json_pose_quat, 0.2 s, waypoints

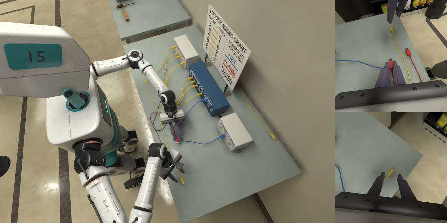R 366 -381 92, 20 -34 -92, -86 -52 0, 45. L 430 -184 58, -8 -61 -79, -99 13 0, 16. Base. Camera 334 -481 973, 11 46 -88, 94 -34 -7
{"right": {"position": [0.366, -0.381, 0.092], "rotation": [0.099, 0.853, -0.481, 0.176], "gripper": 0.045}, "left": {"position": [0.430, -0.184, 0.058], "rotation": [0.245, 0.625, -0.709, 0.215], "gripper": 0.016}, "base": [0.000, 0.000, 0.000]}

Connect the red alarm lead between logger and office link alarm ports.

{"right": {"position": [0.363, -0.368, 0.093], "rotation": [0.090, 0.857, -0.483, 0.156]}, "left": {"position": [0.449, -0.151, 0.086], "rotation": [0.247, 0.625, -0.709, 0.213], "gripper": 0.000}}
